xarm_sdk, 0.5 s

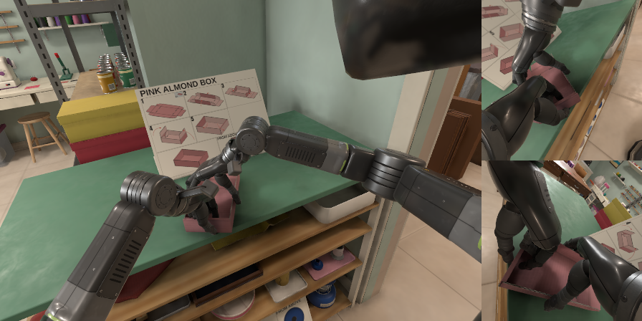R 627 -75 879, 5 5 -100, 70 71 7, 96, tips 15 -25 115, 21 109 123, 4 107 124, -13 108 122, -28 102 104. L 544 -38 869, -16 -20 -97, -75 66 -1, 3, tips 16 -35 124, 16 -62 125, 7 -44 64, -10 -41 59, -22 -40 55. Camera 117 113 1319, 74 -42 -52, -53 -85 -7
right.set_servo_cartesian([626.8, -74.6, 878.5, 175.9, 0.2, 135.8])
right.set_gripper_position(850)
right.move_thumb(14.9, -24.8, 115.0)
right.move_index(20.7, 108.6, 122.9)
right.move_middle(3.9, 106.9, 124.3)
right.move_ring(-12.7, 107.6, 121.6)
right.move_little(-28.0, 101.6, 103.8)
left.set_servo_cartesian([543.9, -37.8, 869.1, -179.2, -14.5, -131.8])
left.set_gripper_position(26)
left.move_thumb(15.7, -35.0, 123.9)
left.move_index(15.8, -61.7, 125.1)
left.move_middle(6.6, -44.2, 63.9)
left.move_ring(-9.9, -41.1, 59.0)
left.move_little(-21.7, -40.3, 54.6)

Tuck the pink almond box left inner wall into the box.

right.set_servo_cartesian([626.0, -74.2, 875.7, 176.2, 0.1, 136.0])
right.move_thumb(15.4, -24.4, 115.3)
right.move_index(21.3, 105.3, 123.8)
right.move_middle(3.9, 107.0, 123.8)
right.move_ring(-12.3, 105.7, 122.1)
right.move_little(-28.1, 101.8, 104.1)
left.set_servo_cartesian([543.3, -37.5, 889.2, -179.9, -14.9, -131.6])
left.set_gripper_position(126)
left.move_thumb(15.1, -26.6, 124.0)
left.move_index(14.9, -67.4, 125.1)
left.move_middle(5.7, -44.4, 77.1)
left.move_ring(-9.9, -40.5, 67.8)
left.move_little(-20.9, -39.7, 58.8)
